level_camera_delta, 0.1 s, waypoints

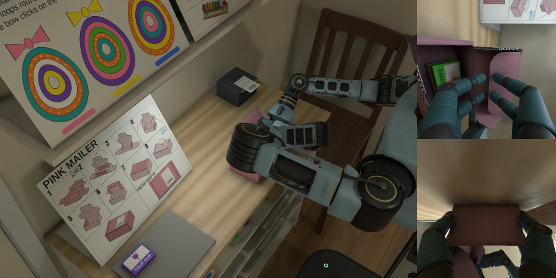R 194 1030 950, -47 58 -67, 82 1 -57, 101, tips 19 -59 133, 19 58 133, -19 59 132, -19 -62 132. L 140 944 894, -70 53 48, -44 -85 29, 10, tips 18 18 128, 19 -8 125, -19 -11 126, -19 13 127. Base. Camera 1066, 0 73 68, 100 1 0

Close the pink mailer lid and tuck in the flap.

R500503499499500501486t500536503i499445497m499460502r499535504 L499500501500500500535t500515504i500480506m500482505r500516504 B500500500
